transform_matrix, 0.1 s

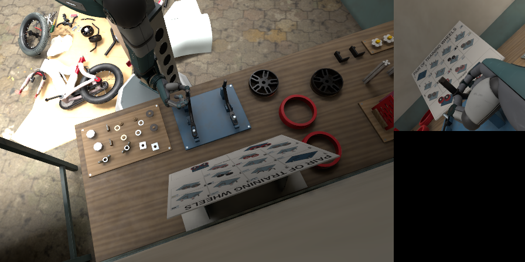R 133 476 93, -41 91 3, 91 41 7, 0, tips 18 35 105, 19 57 108, 6 45 63. Base. Camera 417 752 825, -25 -25 -94, -55 83 -7
matrix: -0.048 0.911 -0.410 0.133 -0.054 0.407 0.912 0.476 0.997 0.065 0.030 0.093; gripper: 0.000; thumb: 0.018 0.035 0.105; index: 0.019 0.057 0.108; middle: 0.006 0.045 0.063
base: 0.000 0.000 0.000

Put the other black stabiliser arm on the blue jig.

matrix: -0.049 0.912 -0.408 0.133 -0.053 0.405 0.913 0.476 0.997 0.066 0.029 0.088; thumb: 0.019 0.045 0.102; index: 0.022 0.044 0.099
